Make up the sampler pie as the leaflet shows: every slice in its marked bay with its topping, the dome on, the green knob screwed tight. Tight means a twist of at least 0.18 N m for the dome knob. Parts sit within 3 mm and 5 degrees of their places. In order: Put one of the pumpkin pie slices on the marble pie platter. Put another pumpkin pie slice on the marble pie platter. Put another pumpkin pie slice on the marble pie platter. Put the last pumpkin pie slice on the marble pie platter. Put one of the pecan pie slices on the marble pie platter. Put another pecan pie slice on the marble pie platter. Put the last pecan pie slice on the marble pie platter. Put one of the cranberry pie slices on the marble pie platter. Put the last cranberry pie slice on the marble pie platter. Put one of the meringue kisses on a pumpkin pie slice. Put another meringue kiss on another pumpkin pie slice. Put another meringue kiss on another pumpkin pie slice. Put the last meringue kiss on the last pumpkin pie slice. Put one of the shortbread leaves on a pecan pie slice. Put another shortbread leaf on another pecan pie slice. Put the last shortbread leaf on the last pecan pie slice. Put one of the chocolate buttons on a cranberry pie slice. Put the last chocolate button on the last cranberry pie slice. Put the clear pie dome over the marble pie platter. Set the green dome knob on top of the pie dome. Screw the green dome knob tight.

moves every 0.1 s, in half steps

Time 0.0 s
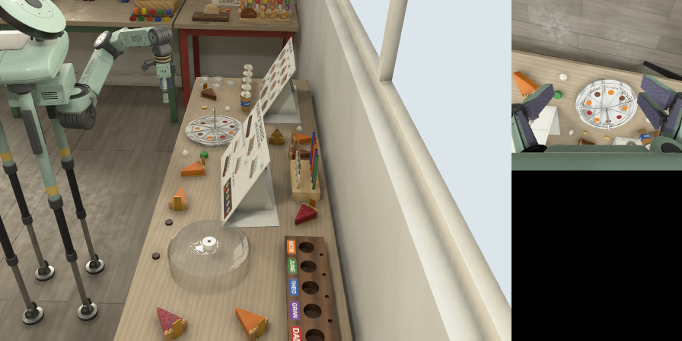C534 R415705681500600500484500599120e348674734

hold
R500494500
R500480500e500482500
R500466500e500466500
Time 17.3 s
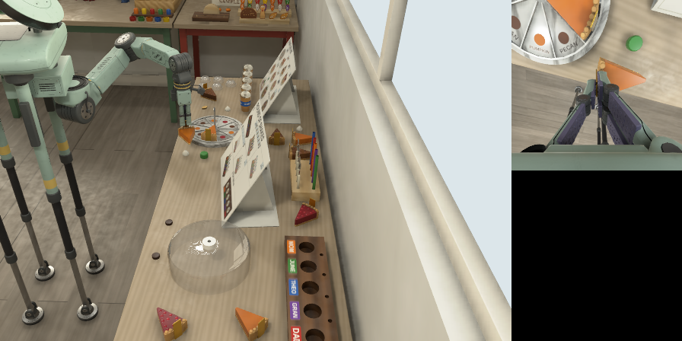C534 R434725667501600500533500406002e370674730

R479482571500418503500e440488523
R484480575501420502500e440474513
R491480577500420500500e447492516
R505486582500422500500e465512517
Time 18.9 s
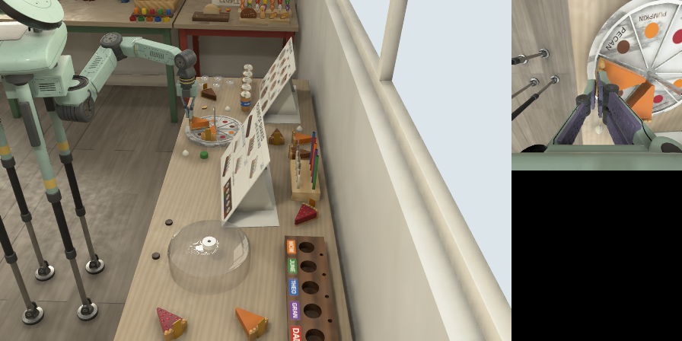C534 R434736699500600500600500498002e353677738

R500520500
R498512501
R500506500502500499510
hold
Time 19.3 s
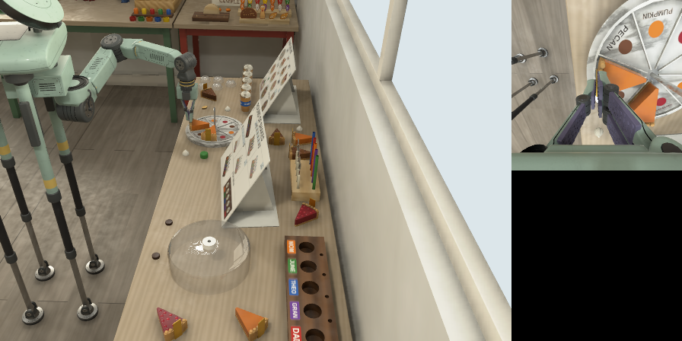C534 R434738700501600500600499498002e352679739

hold
hold
hold
hold
hold
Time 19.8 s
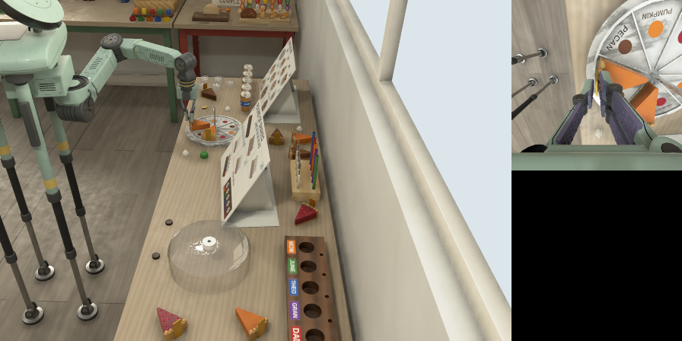C534 R434738699501600500600499498013e352678739

hold
hold
hold
R499482498
R498462491500500500504
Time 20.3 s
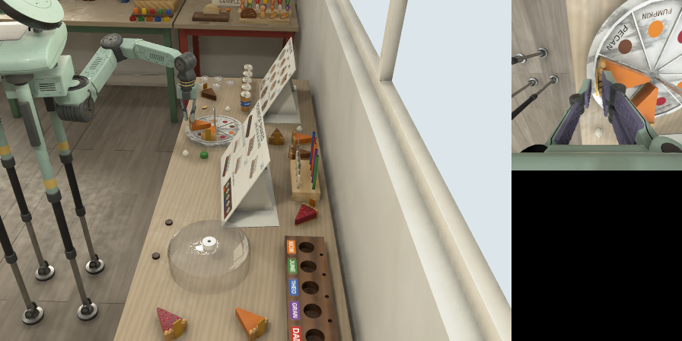C534 R434737699501600500600499498016e352678738

R499448466500502500500
R497446434498504501509e531484484
R495454405500508500500e545488480
R495468388501510502500e556486475
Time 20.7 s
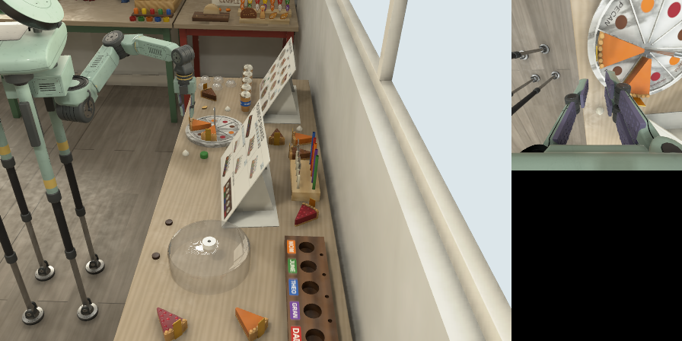C534 R434726686501600500600499495026e358674735

R494476381501512502500e572502472
R493480379498514501500e576506467
R494482381498516501500e571490458
R493482379500516500500e570478446
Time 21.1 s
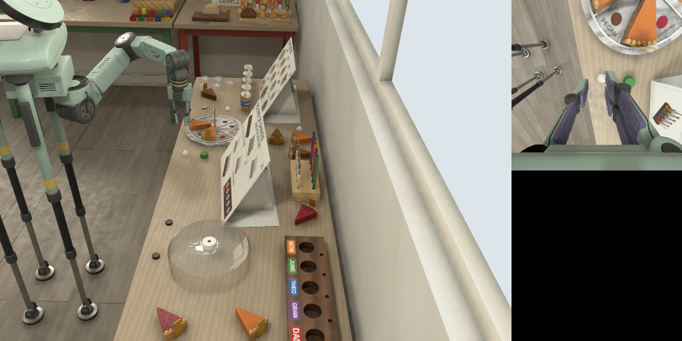C534 R432721660500600500599500484026e374672727

R493482379499516498500e573490444
R494482384497514500500e581508438
R494482381498514501500e578502430
R494484381498512501500e566486419
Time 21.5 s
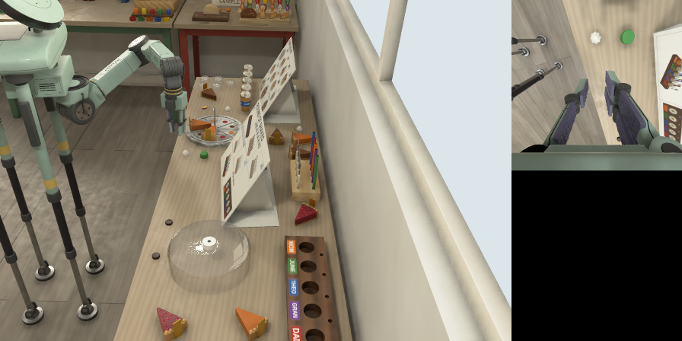C534 R431717633500600500596500473026e391671713

R495484388500510500500e554480419
R496484402499508498500
R497488427
R498494454
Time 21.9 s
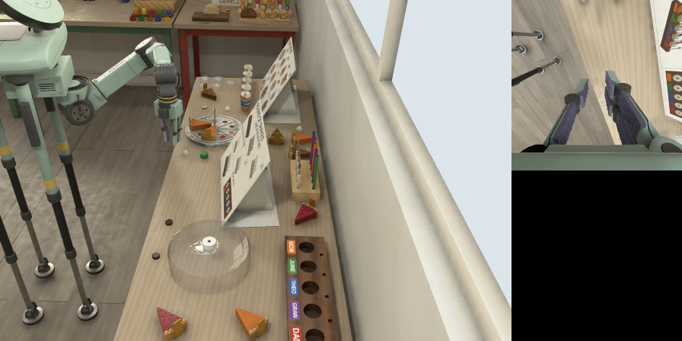C534 R430714611500600501595500467026e401666696

R499498478
hold
hold
hold
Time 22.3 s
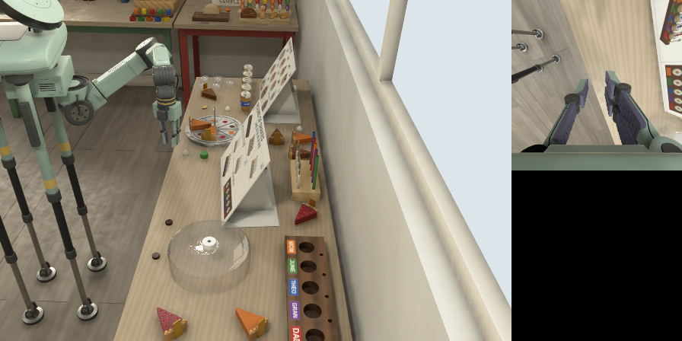C534 R430714609500600500595500467026e402666694

B501499500
B503496499
B507491498
B511486496
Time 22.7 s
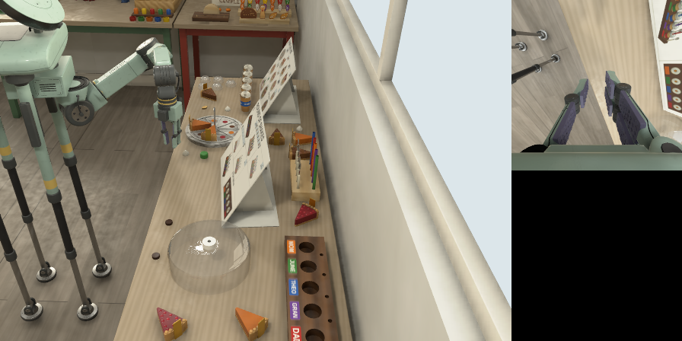C534 R431713607501600500594499467026e403666692

B515482495
B518478494
B521474493
B524471492
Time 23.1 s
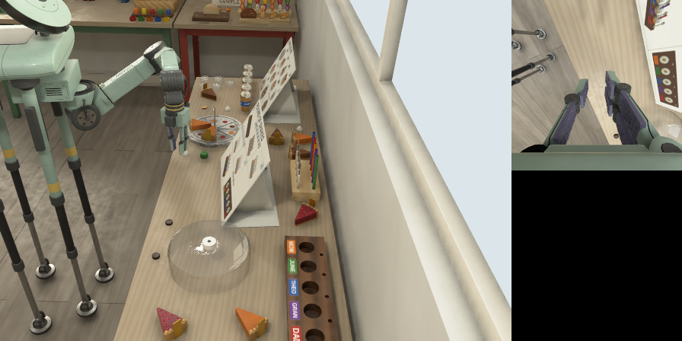C534 R440713596501600500594499465026e413666682

R502500499 B527467492
B530464491
B531462490
B532460489
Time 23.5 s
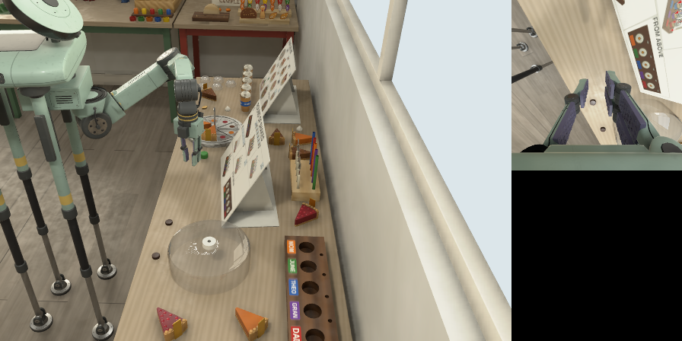C534 R454713578501600500593499463026e429666664

B533459489
B535457489
B535457489
B535457489
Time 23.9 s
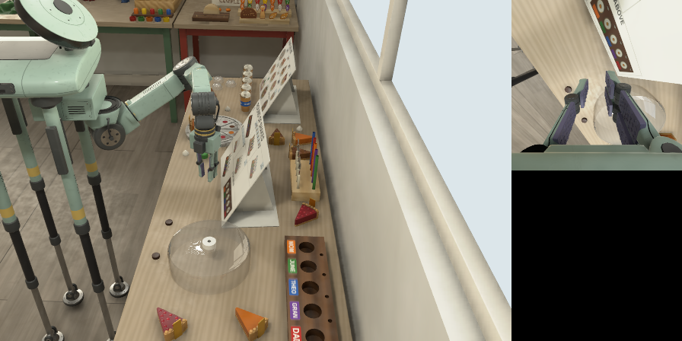C534 R469713555500600500591499460026e448666643

B533458489
B533459489
B532461490
B530463490
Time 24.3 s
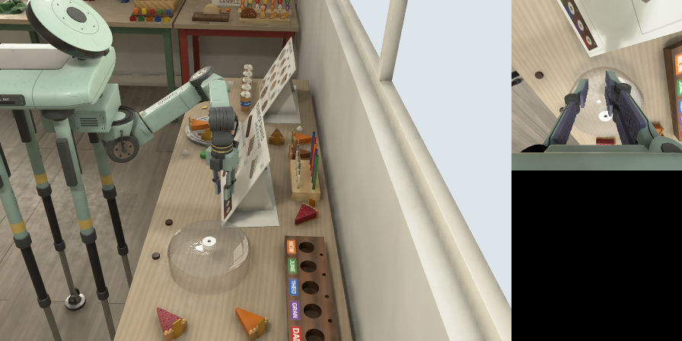C534 R483714533500600500590500457026e465666621

B529464490
B527467491
B525470492
B521474494
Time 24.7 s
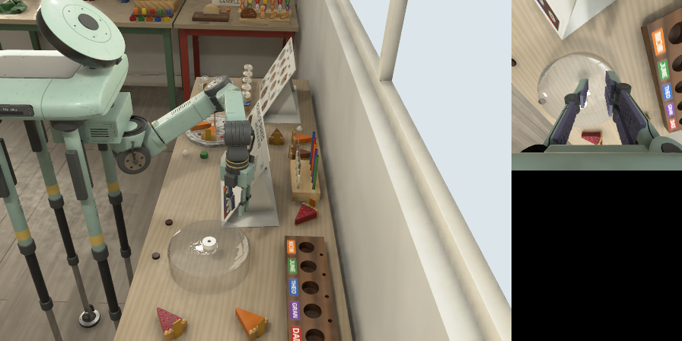C534 R493714517500600500589500454026e479666603

B518478495
B514482495
B511487496
B508491497
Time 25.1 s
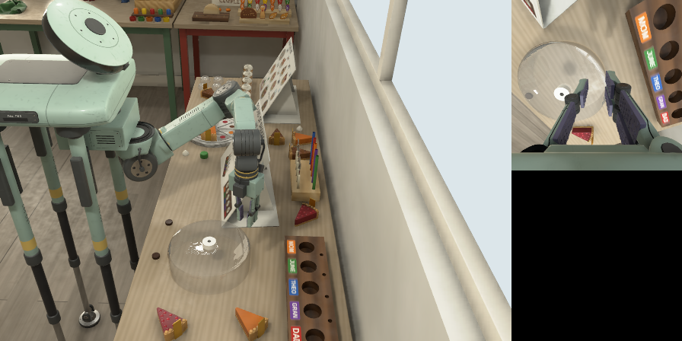C534 R500714504500600500588500453026e486666593

B504495499
hold
R498500501500502500500
hold
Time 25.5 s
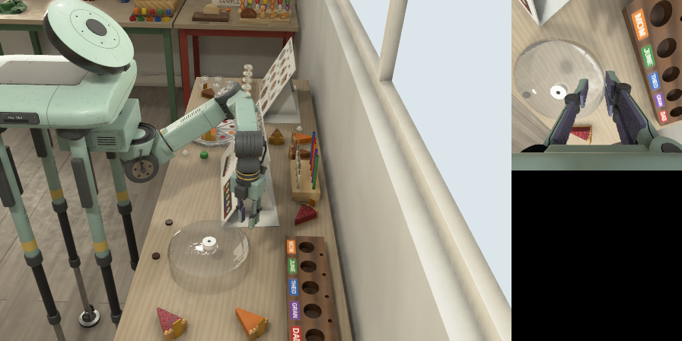C534 R501713503500600500588500452026e487666592

hold
hold
hold
R502504483e515516481
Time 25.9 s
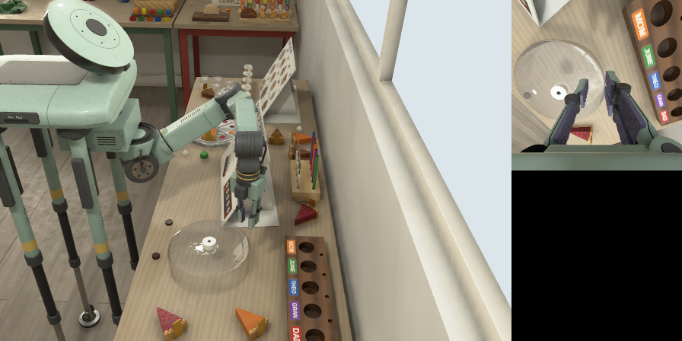C534 R501714503500600500588500452026e487666592

R505510461e530532460
R510516434500502500500e530526434
R513522412500506500500
R515524395500512500500
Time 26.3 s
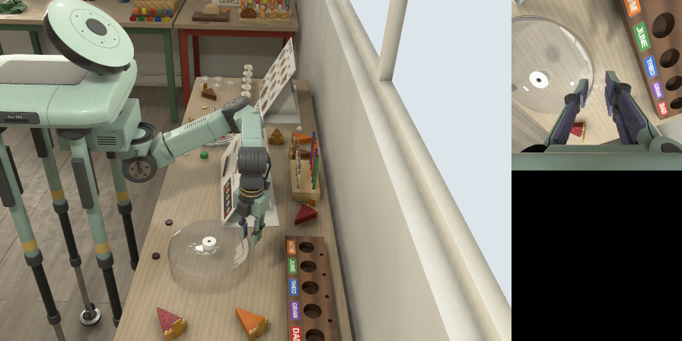C534 R504718487500600500586501449026e493671578

R518526388500514500500
R516528387499516498500
R515528388498518497500
R515526388499518498500
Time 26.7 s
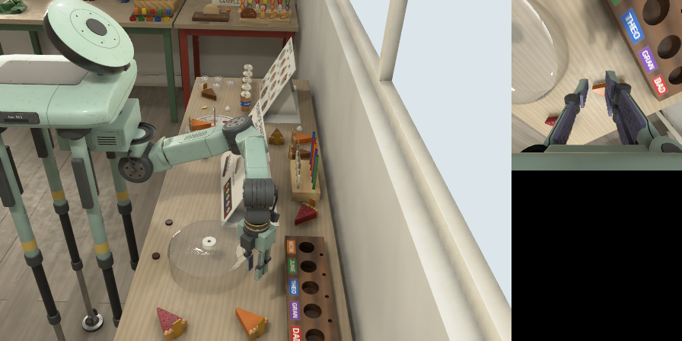C534 R507724462499600501579501439026e495675553

R518526388499516498500
R515524395498514497500
R513522405498512497500
R511516429
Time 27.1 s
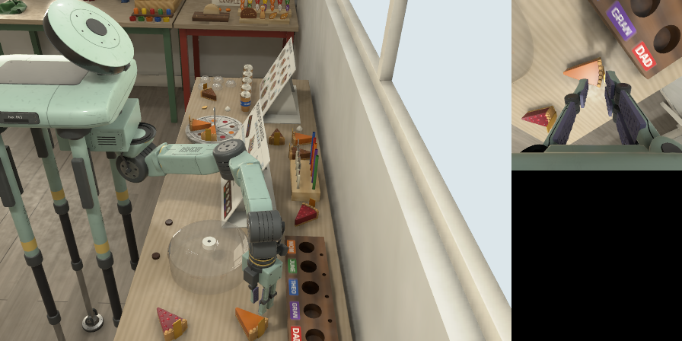C534 R510729440499600501573501431026e489681528

R507510457
R505504481
hold
hold
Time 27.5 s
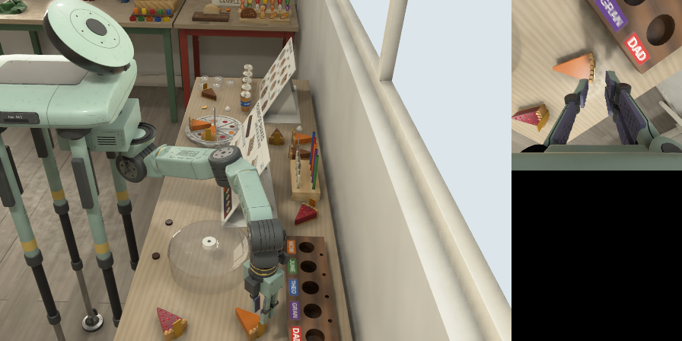C534 R511730436500600500573500431026e487682522

hold
R501522504498502501500
R500546510
R502556509
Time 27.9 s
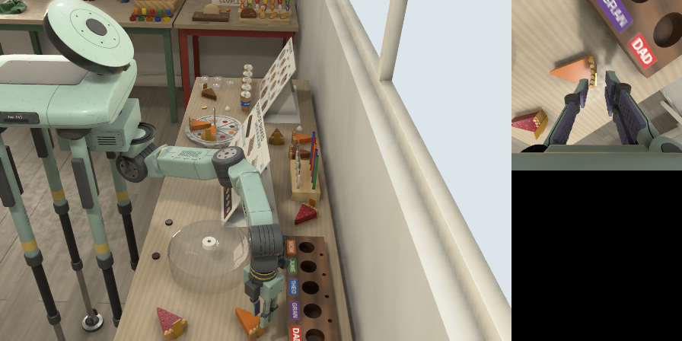C534 R511736438500600500572500431026e489684525

R500552503
R500536500
R500516500
hold
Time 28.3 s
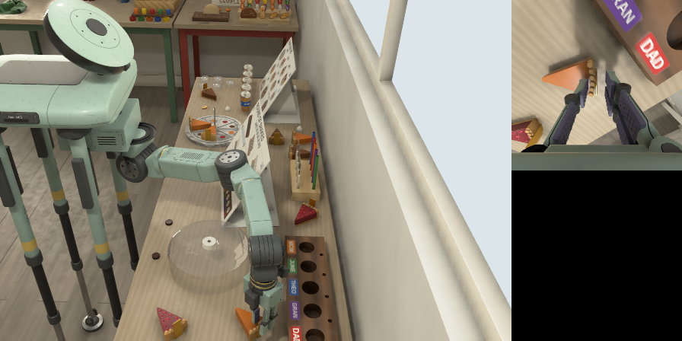C534 R511743438500600500572500431026e490688526

hold
R500500500500500500474
hold
R500502500
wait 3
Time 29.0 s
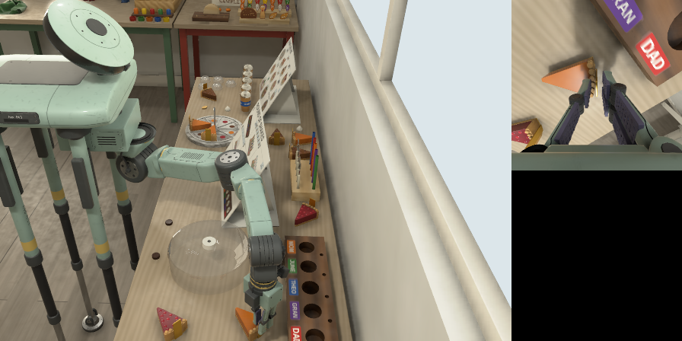C534 R511743438500600500572500431013e490688526

hold
hold
hold
hold
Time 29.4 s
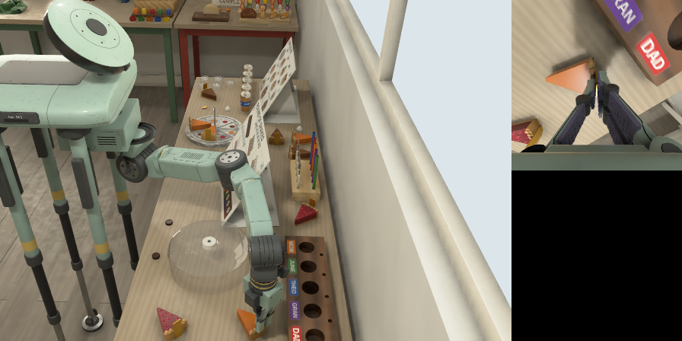C534 R511743438500600500572500431002e490688526

hold
hold
R500480500
R500456503
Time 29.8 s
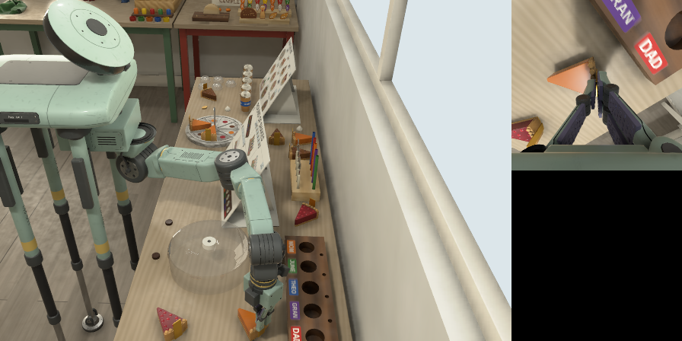C534 R511740438500600500572500431002e490687526

R496430511
R488416524500502500500
R478416550
R470426573
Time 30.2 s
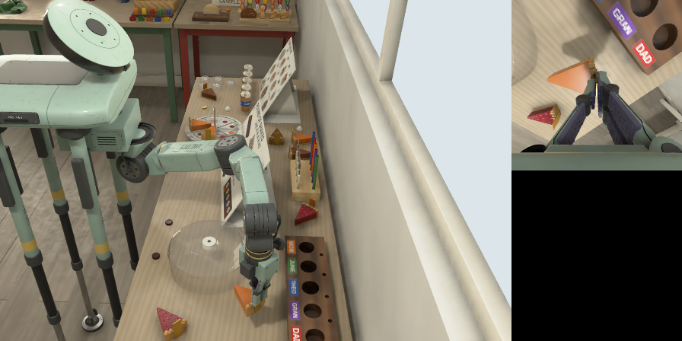C534 R508723446501600499571499430002e490678531

R462442592501502502500
R455456602
R451466608502504503500
R451470610
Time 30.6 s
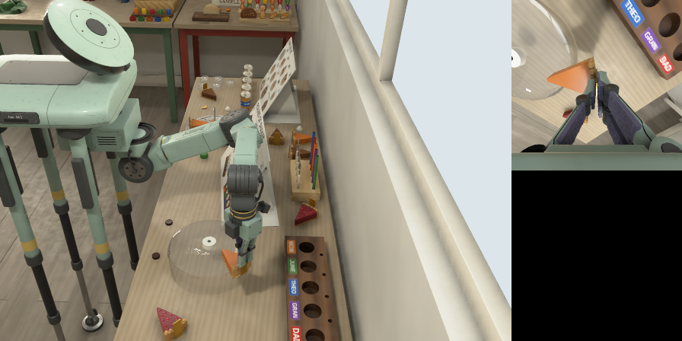C534 R498714468501600499570499428002e493670555

R454472608502502503500
R451472610501502502500
R453472609501504502500
R453472606e480494596
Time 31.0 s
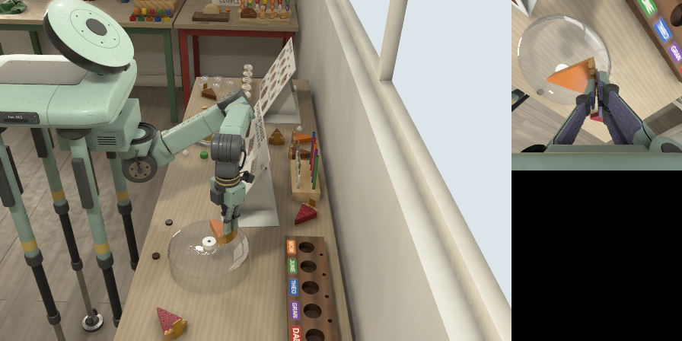C534 R489708489501600498569498427002e490665579

R453474604e478500590
R459478594502502503500e476504581
R471484567
R481490545
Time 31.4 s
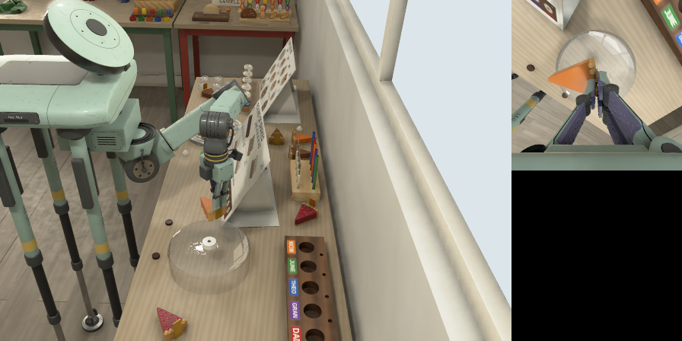C534 R479703509500600499568499426002e485665596

R491494522
hold
R500500500
hold
hold
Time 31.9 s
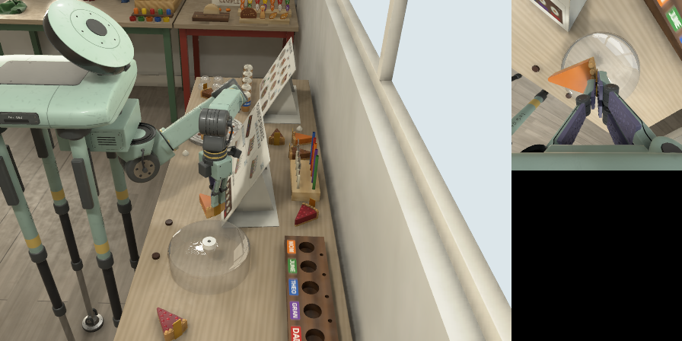C534 R479703511500600499568500426002e484665599

B500504506
B499511517
R500498503 B499518529
B498524539
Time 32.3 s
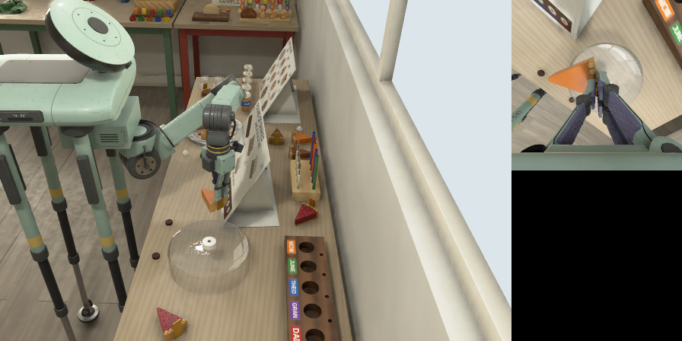C534 R481703521500600500571500430002e482665609

R500498503500500500500 B498529547
B497534555
B497537560
B496538562
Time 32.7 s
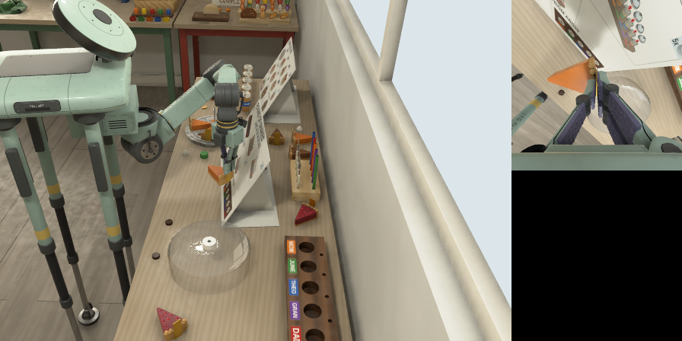C534 R485703557500600500582500442002e471665643

B496539564
B496538562
B497534555
B498530549
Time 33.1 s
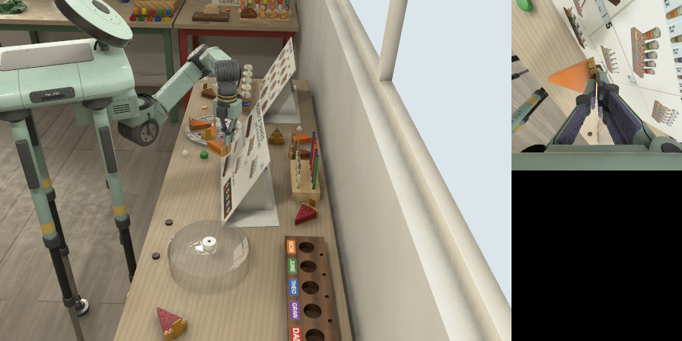C534 R482703598500600499591500458002e452665680

B498525542
R500500500 B499519531
B499513521
hold
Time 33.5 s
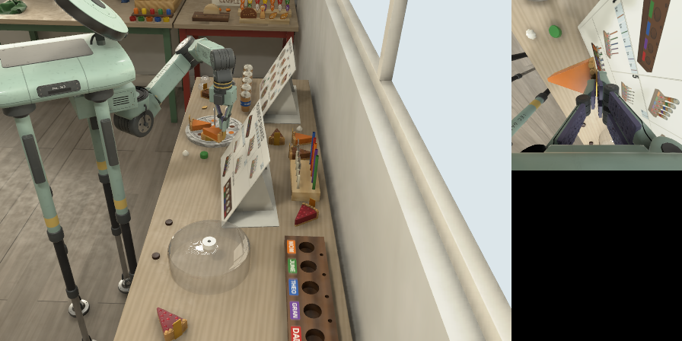C534 R477703620500600499595500468002e439665699

hold
hold
hold
hold
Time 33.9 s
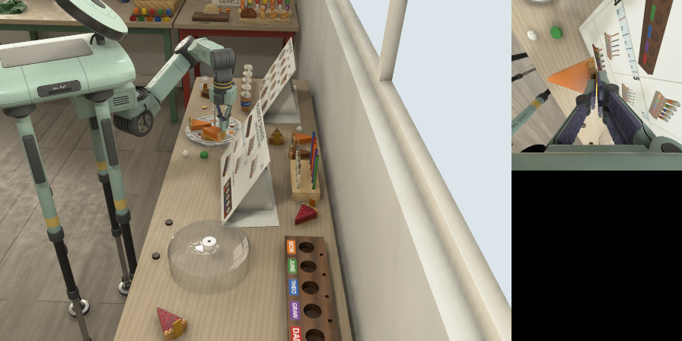C534 R477703619500600500595500468002e439665698

hold
hold
R503506520
R506512548
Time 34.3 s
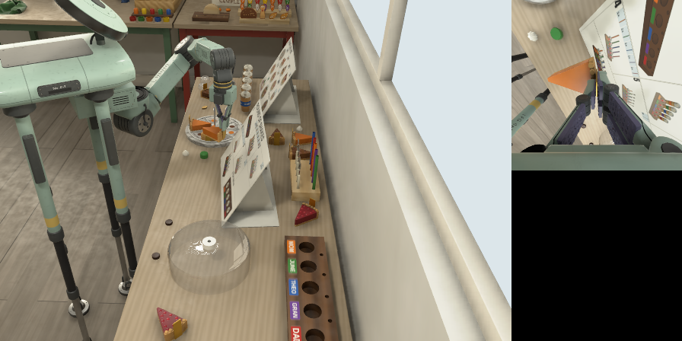C534 R477703621500600500595500468002e438666700

R511520577
R515526602
R518530615501502502500
R518532619e427526546
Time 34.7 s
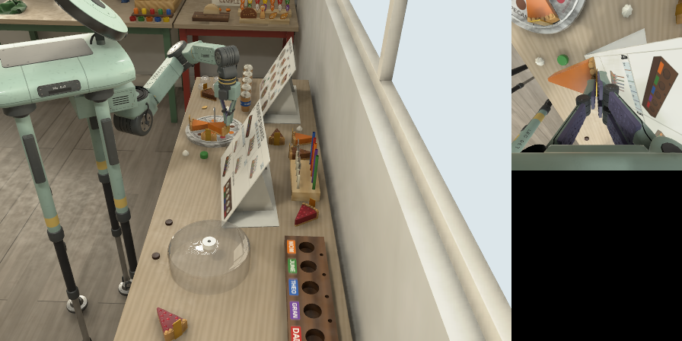C534 R480709642500600499595500467002e428676711

R519534624503502500500e418512538
R518534625502504499500e419506529
R517536621502504499500
R520540621e445516520
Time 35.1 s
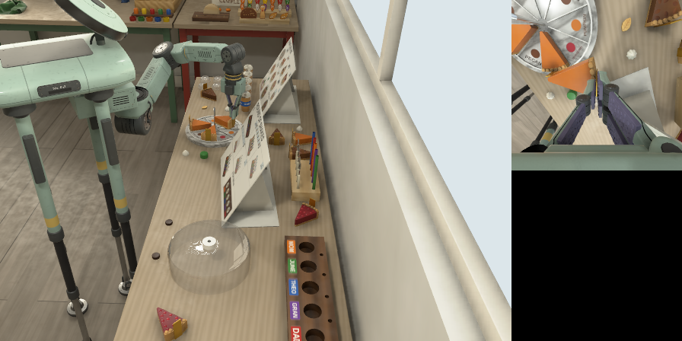C534 R484717670500600499594500465002e411679718

R517550608502502499500e454508512
R514558590e466518511
R509554554
R503542520
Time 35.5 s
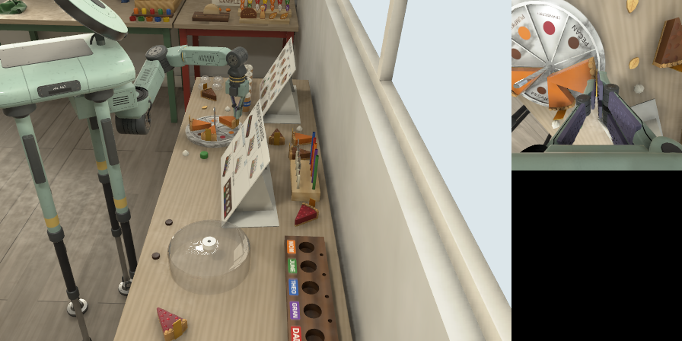C534 R487729689500600499593500464002e404684721

R501522504
R502506499
hold
hold
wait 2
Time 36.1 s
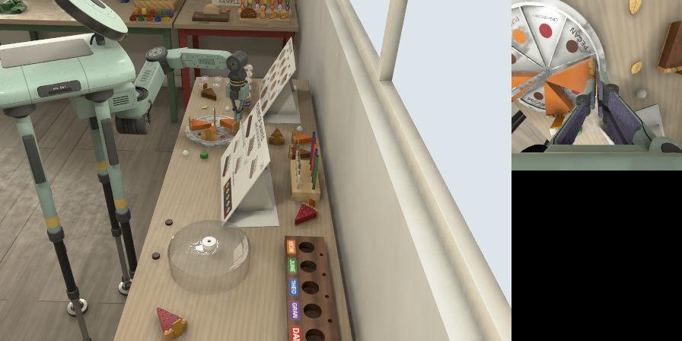C534 R487732689500600500593500464002e403685721

R499514498
R499526498500502503500
R500528500
R500520500500500500500
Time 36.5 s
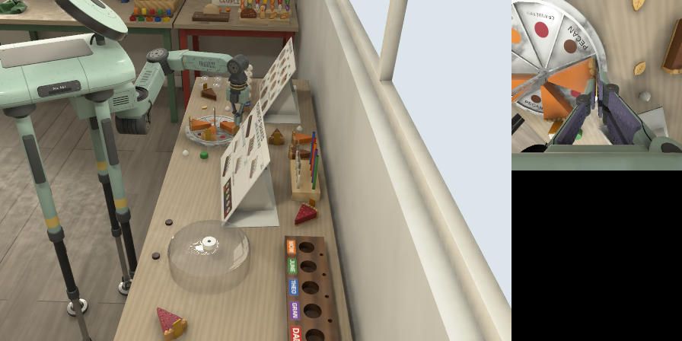C534 R487737689499600500593501464002e404687722

R499512498
R500508500500500500510
R500504500500500500500
R500500500
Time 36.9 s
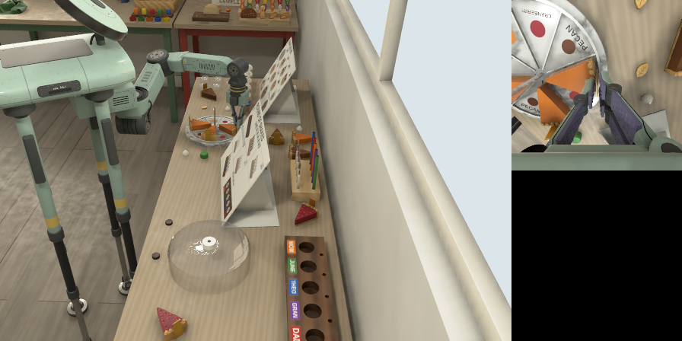C534 R487739689500600500593500464011e403688722

hold
hold
hold
R500480500
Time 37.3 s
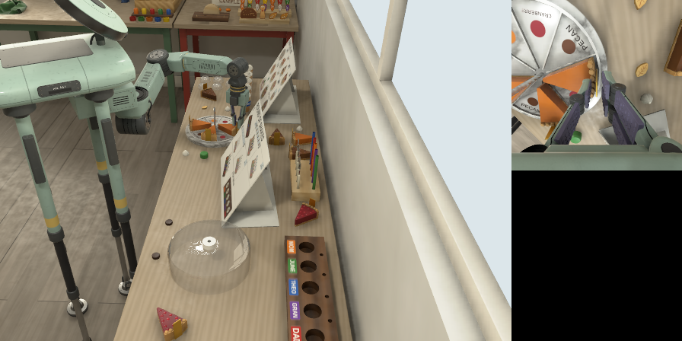C534 R487738689500600500593500464016e403688722

R503460500500500500503
R519448498500498500500
R541444494500494500509
R571458491500490500500
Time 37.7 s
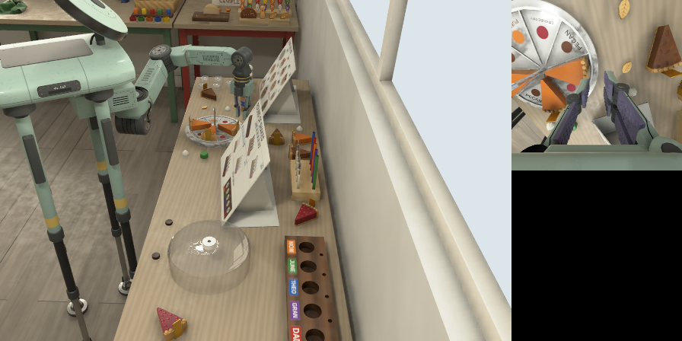C534 R493726689500600500594500467025e408682720

R596478487500486500503
R610498486500480500500
R617508486502478499500e604504458
R619512484502478499500e608512450
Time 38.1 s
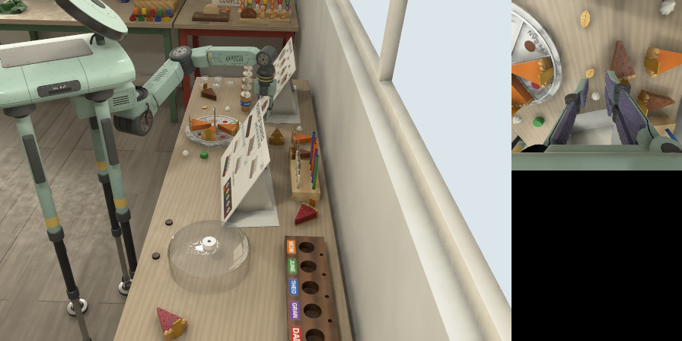C534 R518726686499600499598501481025e430680712

R617516486502480499500
R610516486500482497500
R597514489502486496500
R572512492503492498500
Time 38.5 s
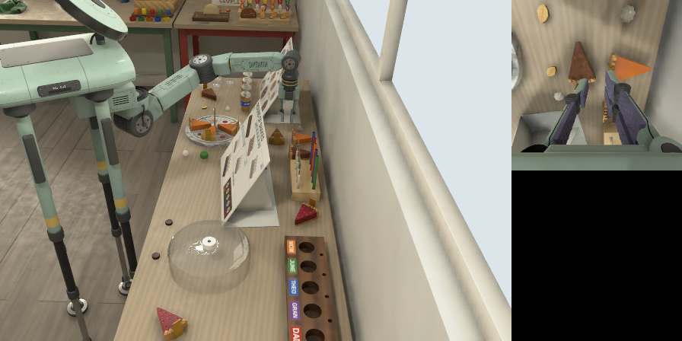C534 R539728683499600499600501492025e451683698

R546508495
R525504496
R507502500500500497500
R501502502
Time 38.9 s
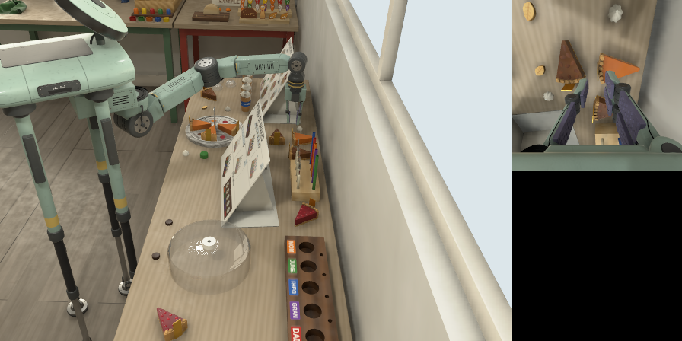C534 R545729682500600500600500494025e457684693

hold
hold
hold
R501524502500498500500
R501548502500496500500
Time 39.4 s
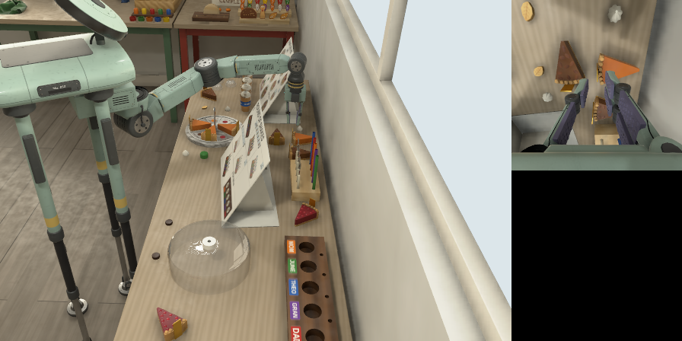C534 R545731682500600500600500494026e457685693

R501558502500496500500
R500554500
R500534500
R500516500
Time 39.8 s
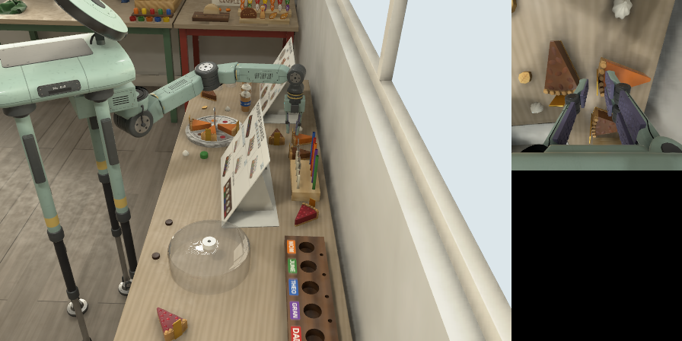C534 R545742683500600500600500496025e456690695

hold
hold
R500500500500500500474
hold
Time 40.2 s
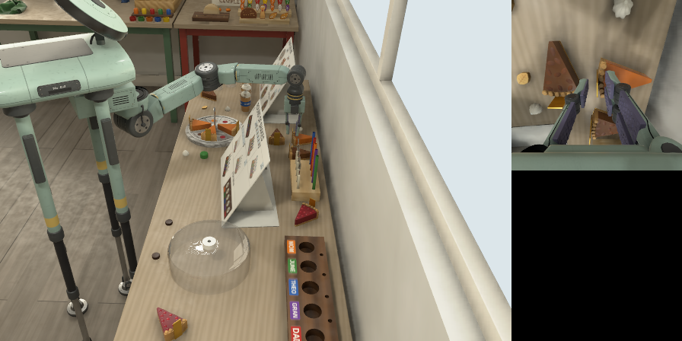C534 R545743683500600500600500496024e456690696

hold
hold
hold
hold
